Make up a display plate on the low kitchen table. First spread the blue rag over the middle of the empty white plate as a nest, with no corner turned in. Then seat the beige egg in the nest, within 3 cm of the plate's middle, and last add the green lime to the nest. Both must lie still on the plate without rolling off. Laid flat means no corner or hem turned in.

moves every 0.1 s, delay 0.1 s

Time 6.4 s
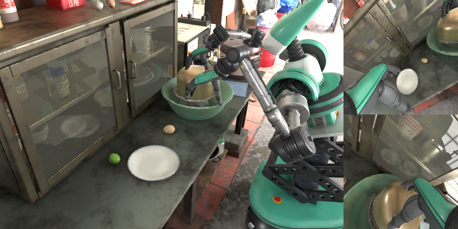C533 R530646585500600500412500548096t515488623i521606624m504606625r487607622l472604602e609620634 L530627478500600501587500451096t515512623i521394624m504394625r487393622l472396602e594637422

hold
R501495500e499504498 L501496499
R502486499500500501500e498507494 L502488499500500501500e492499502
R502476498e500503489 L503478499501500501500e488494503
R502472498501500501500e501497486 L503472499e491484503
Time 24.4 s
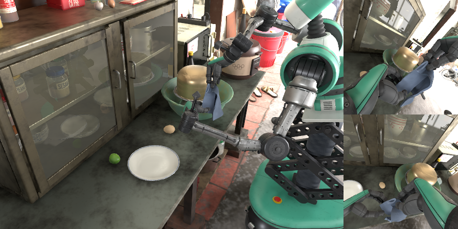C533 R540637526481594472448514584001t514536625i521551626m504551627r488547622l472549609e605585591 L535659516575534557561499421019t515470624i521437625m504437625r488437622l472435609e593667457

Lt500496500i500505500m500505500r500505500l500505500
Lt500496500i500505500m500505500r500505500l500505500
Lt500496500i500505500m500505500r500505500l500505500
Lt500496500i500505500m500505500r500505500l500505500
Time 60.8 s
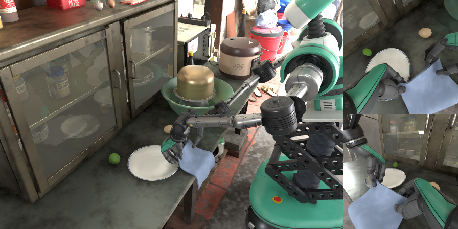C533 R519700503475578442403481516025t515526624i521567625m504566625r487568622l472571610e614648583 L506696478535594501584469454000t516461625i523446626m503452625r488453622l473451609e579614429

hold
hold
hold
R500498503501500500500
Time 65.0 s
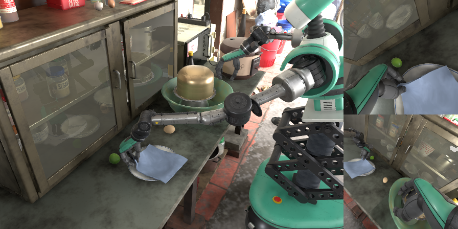C533 R560639548489598484403493522034t515522624i521572625m504572625r487572622l473574609e616615628 L461696473519598495595481476000t515461625i523446626m503452625r488453622l473451609e557630464

L493500504501502505500
L491501505502502506500
L491501505502503505500
L494500504501502504500
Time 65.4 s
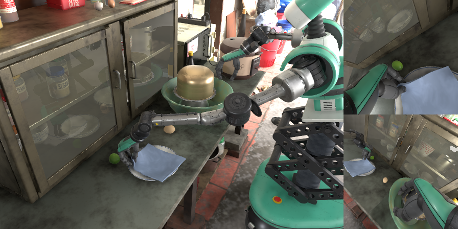C533 R560639548489598484403493522034t515522624i521572625m504572625r487572622l473574609e616615628 L457696475512599497595487473000t515461625i523446626m503452625r488453622l473451609e557631464

hold
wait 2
Lm501503499
Lt501486495i498510497m501501500r500498500l499498500
Lt500496497i498502498m500494500r500492500l498493500
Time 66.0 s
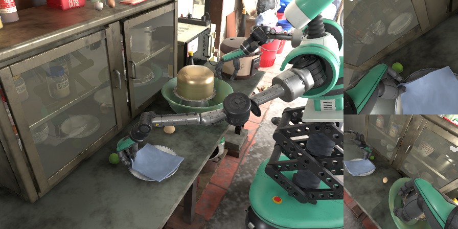C533 R560639548489598484403493522034t515522624i521572625m504572625r487572622l473574609e616615628 L456696475510599497595490472000t515461625i523446626m504452625r488453622l473451609e557631465

Lt500505499i499493499m500488500r500486500l499487501
Lt500507499i499490500m500487500l500486500
Lt501507500i500487500m500489501r500491500l501492500
Lt500505500i500494499m500495501l501496499
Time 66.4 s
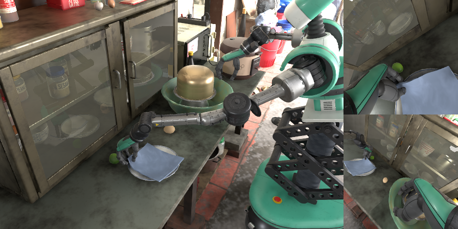C533 R560639548489598484403493522034t515522624i521572625m504572625r487572622l473574609e616615628 L456696475510599497595490472006t515464624i521443626m504443625r488442622l471440610e557631465

Lt500501500i500500499
Lm500501500
hold
Li500501500
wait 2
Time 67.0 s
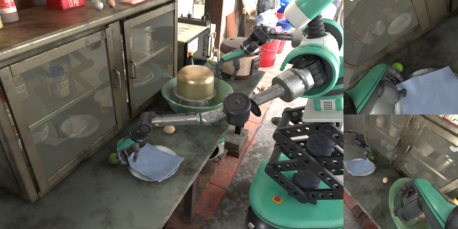C533 R560639548489598484403493522034t515522624i521572625m504572625r487572622l473574609e616615628 L456696475510599497595490472015t515468624i521438625m504438625r488438622l472436609e557631465

L498490498t500504500i500496500m500496500r500496500l500495500
L496480496t500510500i500490500m500490500r500490500l500490500
L497471495t500515500i500485500m500485500r500486500l500487500
L500467497500501500500t500518500i500483500m500484500r500488500l500483500
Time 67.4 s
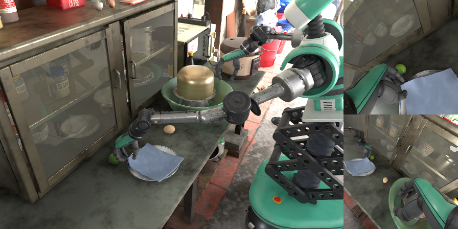C533 R560639548489598484403493522034t515522624i521572625m504572625r487572622l473574609e616615628 L455691474510599497595490471026t515474624i521432625m504432625r488431622l472429609e556629465

L505469504500504500500t500518500i500482500m500482500r500483500l500482500
L510475512501507500500t500513500r500487500
L516484521501512500500
L519490529502516500500e508499484
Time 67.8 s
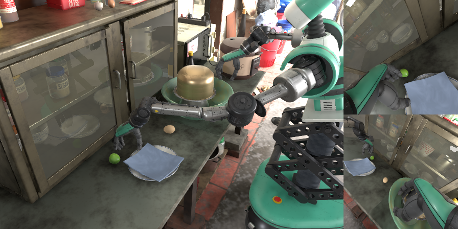C533 R560639548489598484403493522034t515522624i521572625m504572625r487572622l473574609e616615628 L458679477509600497593491464065t515493624i521413626m504413625r487413622l472410609e558627458

L520493532502517500500
L521493532502517501500r500499500
L521494532502517501500
L521495533502517500500
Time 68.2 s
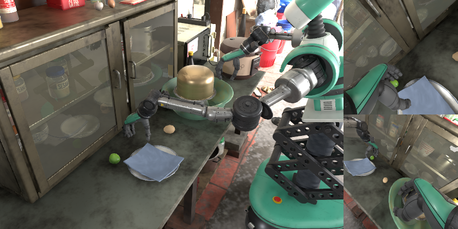C533 R560639548489598484403493522034t515522624i521572625m504572625r487572622l473574609e616615628 L467676491506600496581493442068t515495624i521412625m504412625r487411622l472409609e562627452

L520495533502518500500
L520496533502518500500
L521497532502517501500
L521498532501517501500
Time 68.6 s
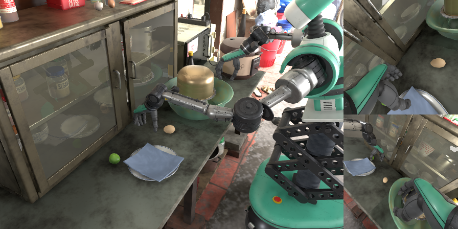C533 R560639548489598484403493522034t515522624i521572625m504572625r487572622l473574609e616615628 L476674506504600497563495422068t515495624i521412625m504412625r487411622l472409609e563628451

L521498532501517500500
L521498533502517500500
L521499533502517500500e497502507
L521500532502517501500
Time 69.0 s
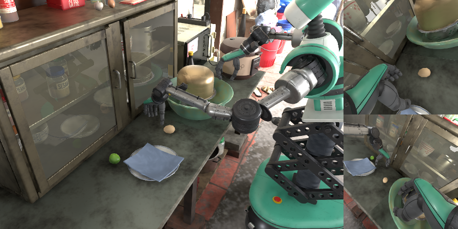C533 R560639548489598484403493522034t515522624i521572625m504572625r487572622l473574609e616615628 L485673520502600498541497409068t515495624i521412625m504412625r487411622l472409609e562631453

L521500532502517501500
L520501531501516500500
L516500525501513500500
L512500518501510500500
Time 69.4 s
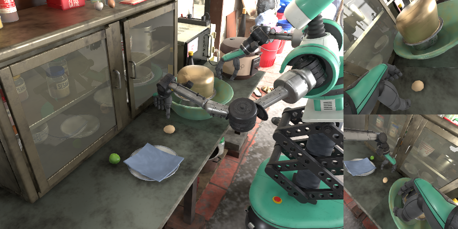C533 R560639548489598484403493522034t515522624i521572625m504572625r487572622l473574609e616615628 L493674533500600499518499402068t515495624i521412625m504412625r487411622l472409609e560632458

L506500509
hold
L500499500500500500500
hold
hold
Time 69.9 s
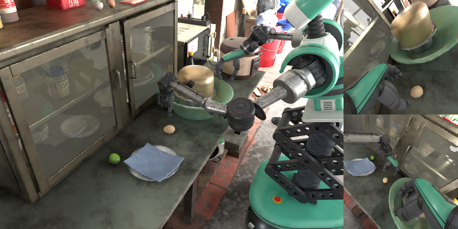C533 R560639548489598484403493522034t515522624i521572625m504572625r487572622l473574609e616615628 L495674537500600500511500401068t515495624i521412625m504412625r487411622l472409609e560633460

hold
R500503500e499512498 L500504500e501507501
R500512500500500499500e495539492 L501514500e501523504
R499521500e491561487 L501524500499500499500e500538506
R498526501e490568484 L499528500e499544506
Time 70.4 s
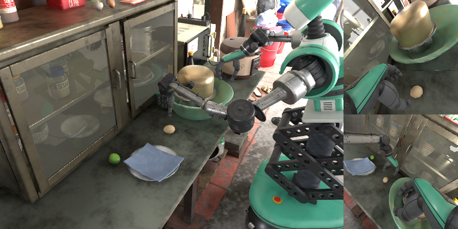C533 R561641548490598484403493522034t515522624i521572625m504572625r487572622l473574609e615622627 L496676537500600500511500401068t515495624i521412625m504412625r487411622l472409609e560637461

R499524500500500500500e490565482 L499524501e498542504
R501517499e489558480 L500516500e498537503
R503508499500500501500e489548477 L501506500e497531502
R502500499e494530480 L501497500501500501500e499517503
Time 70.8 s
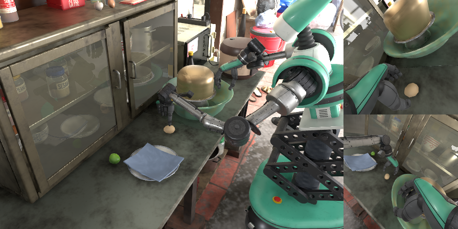C533 R560652548491598484403494522034t515522624i521572625m504572625r487572622l473574609e611650619 L495687537501600499511499401068t515495624i521412625m504412625r487411622l472409609e559656463

R501497499e499511489 L500495500
hold
hold
hold
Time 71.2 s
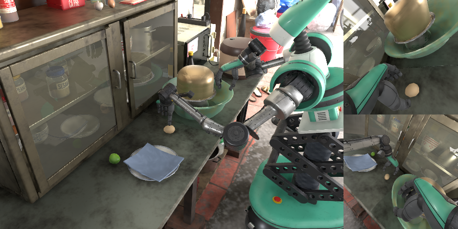C533 R561651548490598484403493522034t515522624i521572625m504572625r487572622l473574609e610658614 L495686536500600500511500401068t515495624i521412625m504412625r487411622l472409609e559660464

L501509500
R501500500 L503516500
L503520500
L501520500
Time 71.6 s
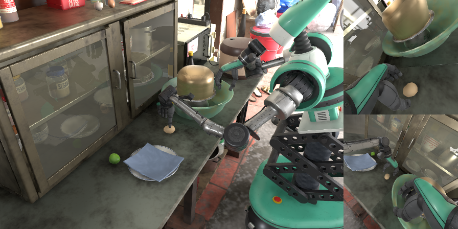C533 R561652548490598484403493522034t515522624i521572625m504572625r487572622l473574609e610658614 L496690537500600500511500401068t515495624i521412625m504412625r487411622l472409609e560661463

L501520500
L501519500
R500500500 L501517500
L500514500
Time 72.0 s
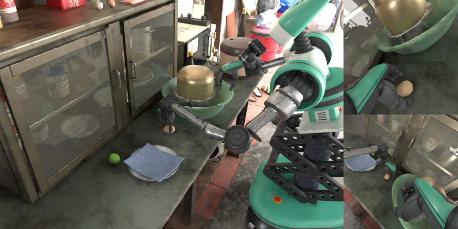C533 R561652548490598484403493522034t515522624i521572625m504572625r487572622l473574609e610658614 L496699537500600500511500401068t515495624i521412625m504412625r487411622l472409609e562664463

L500508500
hold
hold
hold
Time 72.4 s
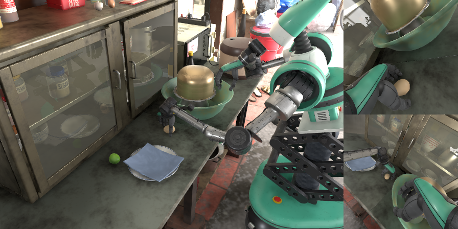C533 R561652548490598484403493522034t515522624i521572625m504572625r487572622l473574609e610658614 L496703537500600500511500401068t515495624i521412625m504412625r487411622l472409609e563665464

Lt500494500i500505500m500505500r500504500l500506501
hold
Lm500505500r500505500l500506500
Lt500495500i500505500m500505500r500505500l500504500
Lt500496500i500505500m500505500r500505500l500504500
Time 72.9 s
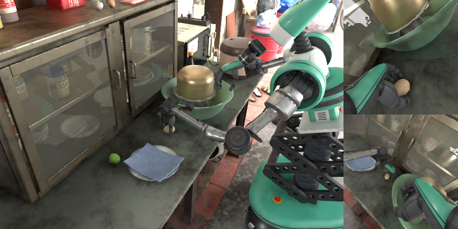C533 R561652548490598484403493522034t515522624i521572625m504572625r487572622l473574609e610658614 L496703537500600500511500401058t515490624i521416625m504416625r488415622l472416610e563665464

Lt500496500i500505500m500505500r500505500l500504500
Lt500496500i500505500m500505500r500505500l500504500
Lt500496500i500505500m500505500r500505500l500504500
Lt500496500i500505500m500505500r500505500l500504500
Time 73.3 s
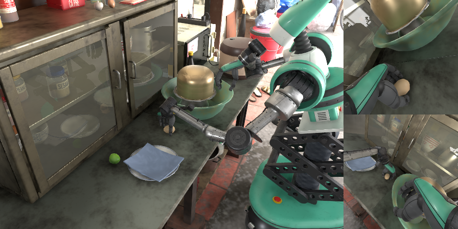C533 R561652548490598484403493522034t515522624i521572625m504572625r487572622l473574609e610658614 L496703537500600500511500401048t515485624i521422625m504422625r488421622l472421609e563665464

Lt500496500i500505500m500505500r500505500l500504500
Lt500496500i500505500m500505500r500506500l500504500
Lt500496500i500505500m500505500r500506500l500504500
Lt500501500i500506500m500501500r500506500l500504500
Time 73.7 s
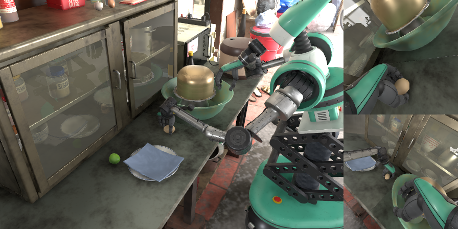C533 R561652548490598484403493522034t515522624i521572625m504572625r487572622l473574609e610658614 L496703537500600500511500401038t515481624i521428626m504428626r488427622l472425609e563665463

Lt500497499i500502499m500501499r500505500l500506500
Lt500491499i500503499m500501499
Lt501485498i500504499m500503499
Lt501487498
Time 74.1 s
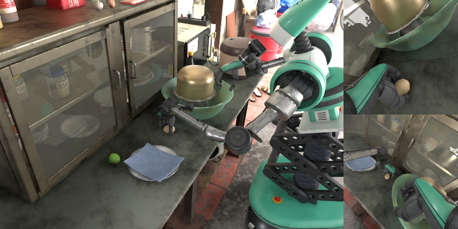C533 R561652548490598484403494522034t515522624i521572625m504572625r487572622l473574609e610658614 L496703537500600500511500401037t515481624i521430625m504429625r488434622l472432609e563665464

Li500507499m500505499r500501500l500501500
Lm500506499
Li499508498r500501500
hold
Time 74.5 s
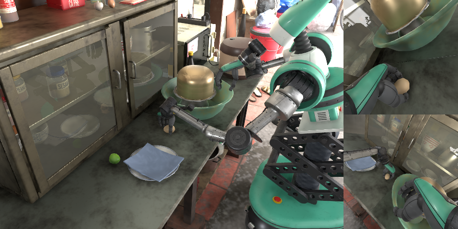C533 R561652548490598484403493522034t515522624i521572625m504572625r487572622l473574609e610658614 L496703537500600500511500401035t515479624i522429626m504429626r488435622l472433609e563665464

L500494500
L500484500
L499472497
L498464493
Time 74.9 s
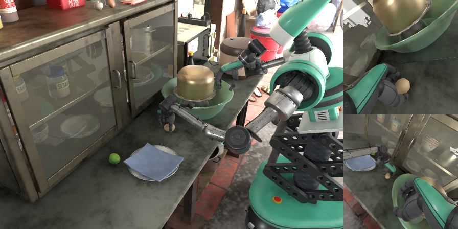C533 R561652548490598484403494522034t515522624i521572625m504572625r487572622l473574609e610658614 L496700537500600500511500401035t515480624i521430625m504430626r488435622l472433609e562664463

L496467486500496500500
L494477478500489500500t500492499i500505499m501503499
L491488470500484500500
L489495464500482500500
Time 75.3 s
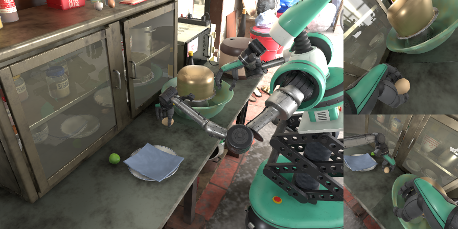C533 R561652548490598484403494522034t515522624i521572625m504572625r487572622l473574609e610658614 L494686529500600500522500402035t515480624i521430625m504430626r488435622l472433609e561660459

L489498460500482500500m500503499
L489498459500482500500
L489498460500482500500
L489499460499482500500
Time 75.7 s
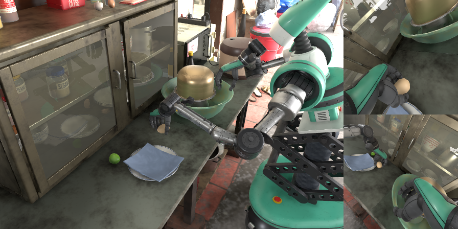C533 R561652548490598484403494522034t515522624i521572625m504572625r487572622l473574609e610658614 L489686512500600500547500412035t515480624i521430625m504430626r488435622l472433609e567657448

L489499459499482500500
L488499459500482500500
L489500460500482500500
L490502462499482500500e511489486
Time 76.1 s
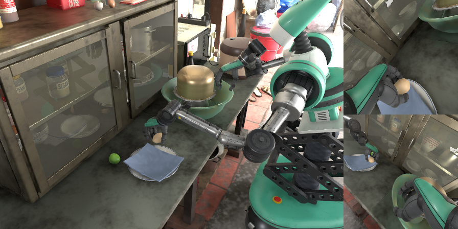C533 R561652548490598484403494522034t515522624i521572625m504572625r487572622l473574609e610658614 L484685494500600501569500428035t515480624i521430625m504430626r488435622l472433609e573652440

L491508468499485501500e509493490
L494517477499490501500
L497523485499495500500
L499524493
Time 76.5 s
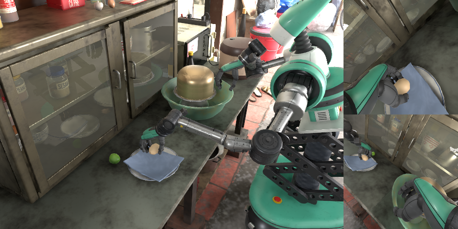C533 R561652548490598484403493522034t515522624i521572625m504572625r487572622l473574609e610658614 L481691482500600500582500443035t515480624i521430625m504430626r488435622l472433609e577650435

L500520498
L500515500500500500500
L500508500
L501503500
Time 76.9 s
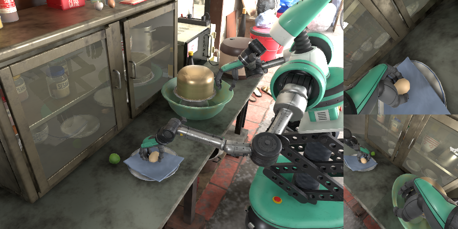C533 R561652548490598484403494522034t515522624i521572625m504572625r487572622l473574609e610658614 L480699481500600500582500443035t515480624i521430625m504430626r488435622l472433609e578653436

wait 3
Lt500495500i500502500m500502500
Lt500499500i500501500m500501500
Lt500501500i500499500m500499500r500499500l500499500
Lt500502500i500498500m500498500r500498500l500498500
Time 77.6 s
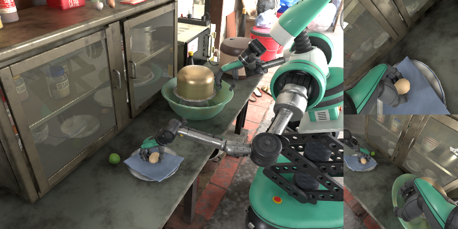C533 R561652548490598484403494522034t515522624i521572625m504572625r487572622l473574609e610658614 L481699481500600500582500443036t515481625i521429626m504429626r488435622l472433609e578653436

L500500500t500502500i500497500m500497500r500497500l500497500
Lt500503500i500497500m500497500r500496500l500496500
Lt500506500i500493500m500492500r500489500l500489500
Lt500504500r500488500l501488500
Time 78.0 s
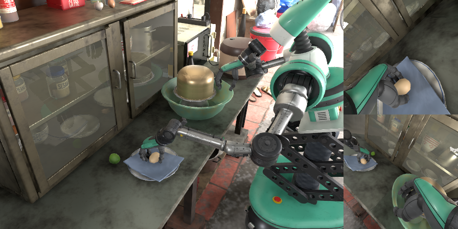C533 R561652548490598484403493522034t515522624i521572625m504572625r487572622l473574609e610658614 L481699481500600500582500443042t515484625i521426626m504426626r488432622l472430610e578653437

Lt500502500r500490500l501490500
hold
Li500499500
hold
Lt500499500
hold
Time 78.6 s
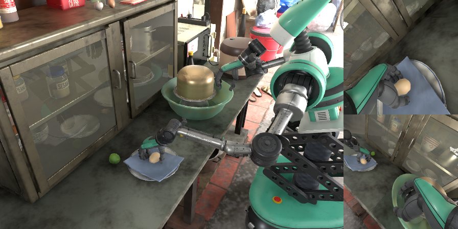C533 R561652548490598484403494522034t515522624i521572625m504572625r487572622l473574609e610658614 L481699481500600500582500443051t515487625i521420626m504420626r488420622l473418610e578653437

hold
L500489500t500505500i500495500m500495500r500494500l500495500
L499477500t500508500i500492500m500492500r500492500l500494500
L497468500
L493465500500498500500l500497499
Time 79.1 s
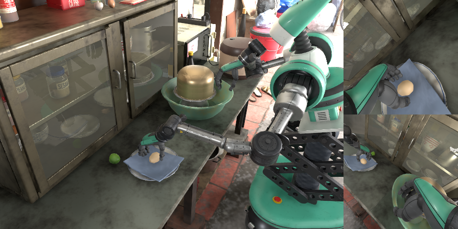C533 R561652548490598484403494522034t515522624i521572625m504572625r487572622l473574609e610658614 L480693481500600500582500443062t515491625i521415626m504414626r488414622l472412610e577652436

L487471500500493501500
L481481500500487502500
L476489500500483502500r500499500
L472492501500482502500
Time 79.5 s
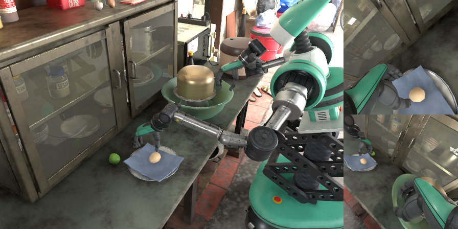C533 R561652548490598484403493522034t515522624i521572625m504572625r487572622l473574609e610658614 L474683481499600500589501455066t515494625i521413626m504412626r488412622l473414610e573648437

L470494501500482502500l499496499
L470495501500482503500
L470498501500482503500
L471500501500482503500
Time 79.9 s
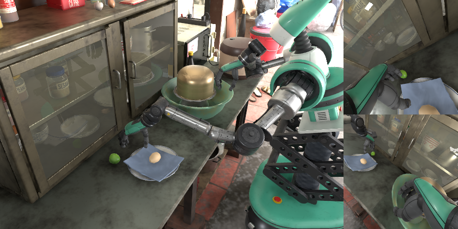C533 R561652548490598484403493522034t515522624i521572625m504572625r487572622l473574609e610658614 L461680481497600500598503481067t515494625i521413626m504412626r487412622l472411609e565650446

L471503501500482503500
L472506501499482503500
L472509501499482503500
L473511501499483503500
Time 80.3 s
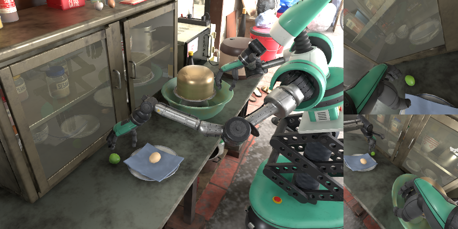C533 R561652548490598484403493522034t515522624i521572625m504572625r487572622l473574609e610658614 L448682481494600499600506508067t515494625i521412626m504412626r487412622l472410609e557651459

L477512501499485502500
L483511501500488502500
L491506500500493502500
hold
